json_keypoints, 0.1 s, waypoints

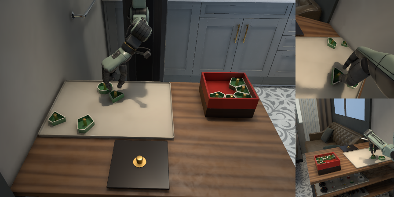R 483 -41 71, 3 -6 -100, 54 -84 7, 11, tips 20 35 149, 21 77 150, 8 52 89, -13 49 80. Camera 1348 238 707, -78 -12 -62, -15 99 0
{"arm": {"points": [478.3, -34.4, 190.6, 474.3, -28.2, 69.9, 490.7, -54.0, 71.9], "thumb": [19.7, 35.0, 149.0], "index": [21.0, 77.0, 150.2], "middle": [8.2, 52.5, 89.2], "ring": [-13.3, 48.6, 79.6]}}

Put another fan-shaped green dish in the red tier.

{"arm": {"points": [477.5, -33.9, 174.5, 474.2, -27.5, 53.8, 490.8, -53.1, 55.8], "thumb": [19.8, 35.0, 149.1], "index": [20.3, 76.7, 150.1], "middle": [8.1, 52.5, 89.4], "ring": [-13.3, 48.0, 79.1]}}
